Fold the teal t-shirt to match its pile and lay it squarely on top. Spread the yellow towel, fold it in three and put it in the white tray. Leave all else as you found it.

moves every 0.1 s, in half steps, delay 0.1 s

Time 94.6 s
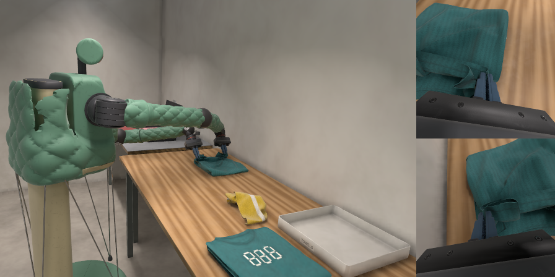C513 R538649766525574438409495458004e493571681 L491649743536574443411508454003e347628784

R498508500 L494510501
R500498500500500500532 L492500499500500500524e500498500
R502494502 L488494499
R500492504502500500515 L486490504502500500504
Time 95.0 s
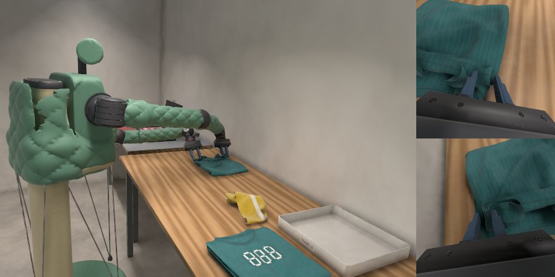C513 R538652767524574437409495458025e491573683 L490652743536574443411508454036e346628784

R499486508 L483486506
R497476508 L483478512500500500500
R493466509 L486466516
R493458509 L490456515
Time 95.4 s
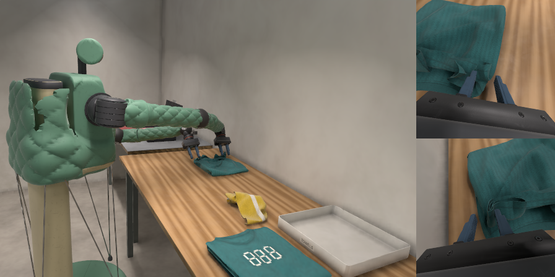C513 R538649770524574438409495458040e489572685 L487649746536574443411508454040e342627786

R493454507 L494454513
R494462501 L495462509
R498478496 L498478502
R498492496 L500492498
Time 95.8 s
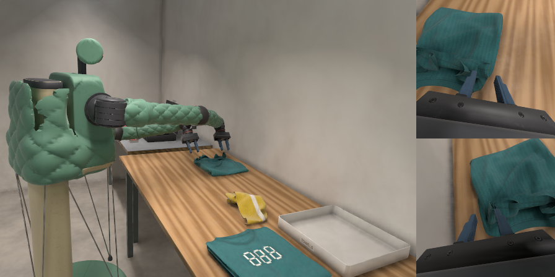C513 R537641772525574438409495458040e489568686 L485641749536574443411508454040e341624788

hold
hold
hold
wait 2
L501498494
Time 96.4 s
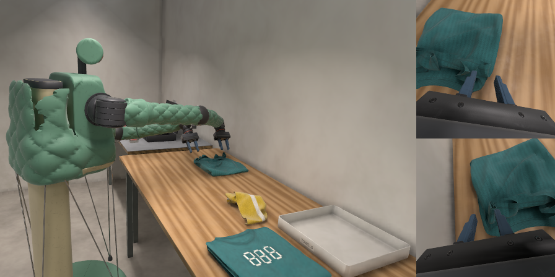C513 R537640772525574438409495458040e489568686 L485641749536574443411508454040e341623788

hold
hold
hold
R499494490504500502500 L505494495504500503500
